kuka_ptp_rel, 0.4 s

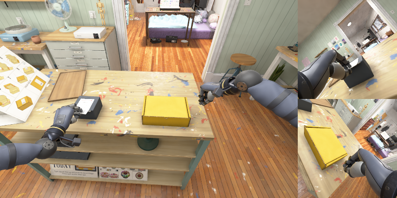R joints 61 57 -58 99 68 -58 12, 601 -261 147, 6 4 -100, 90 44 7, 0, tips 14 43 123, 22 52 126, 4 51 125, -13 51 122, -28 53 109. L joints 69 67 -110 103 -53 -49 137, 609 331 84, 76 -6 -64, -64 5 -77, 2, tips 15 -37 125, 21 -53 125, 4 -54 126, -13 -51 122, -28 -52 109. Torso joints 715. Base. Head -1 42. Camera 134 -2 593, 74 -1 -67, -2 -100 0

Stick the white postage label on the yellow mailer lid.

R: PTP_REL {A1 0.04, A2 -0.08, A3 -0.02, A4 -0.06, A5 -0.03, A6 -0.05, A7 0.01}
L: PTP_REL {A1 0.01, A2 -0.02, A3 0.02, A4 -0.09, A5 -0.01, A6 0.08, A7 0.07}
L: GRIP(0.0)
L: SET_thumb({thumb_x 1.6, thumb_y -10.2, thumb_z -4.5})
L: SET_index({index_x -0.8, index_y 5.6, index_z -2.1})
L: SET_middle({middle_x -0.1, middle_y 3.4, middle_z -1.7})
L: SET_ring({ring_x 0.8, ring_y 3.0, ring_z -1.6})
